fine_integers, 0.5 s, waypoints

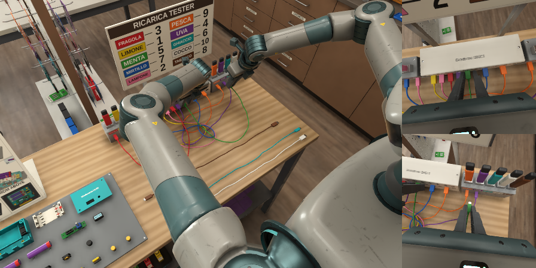R 712 -275 99, 39 0 -92, 1 -100 0, 11. L 770 -76 51, 39 1 -92, 1 -100 0, 24. Base. Camera 88 319 876, 49 -35 -80, -57 -82 1
71236,-27465,9858,-30763,-109,-6310,1109,76958,-7622,5134,-30733,-196,-6318,2423,0,0,0

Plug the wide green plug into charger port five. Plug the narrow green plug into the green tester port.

70434,-25097,11358,-30768,-114,-6330,20,74224,-4536,12134,-30535,-1501,-6299,2319,-51,-39,5
